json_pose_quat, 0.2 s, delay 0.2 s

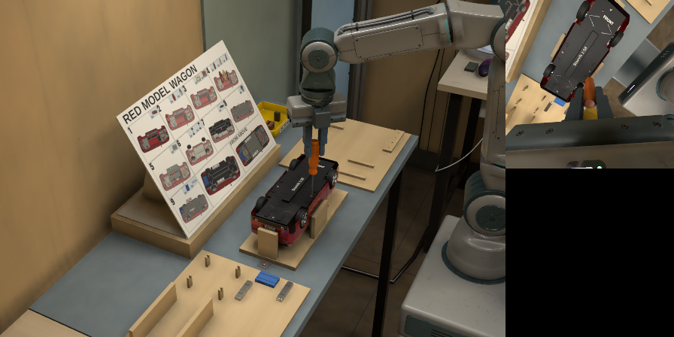R 412 137 224, 1 0 -100, -76 -65 -1, 17. Camera -48 1219 983, 40 -72 -57, -88 -48 -2
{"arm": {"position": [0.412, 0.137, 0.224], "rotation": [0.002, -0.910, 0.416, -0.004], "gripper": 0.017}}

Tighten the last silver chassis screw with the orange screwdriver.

{"arm": {"position": [0.411, 0.136, 0.223], "rotation": [-0.001, -0.998, -0.061, -0.002], "gripper": 0.000}}
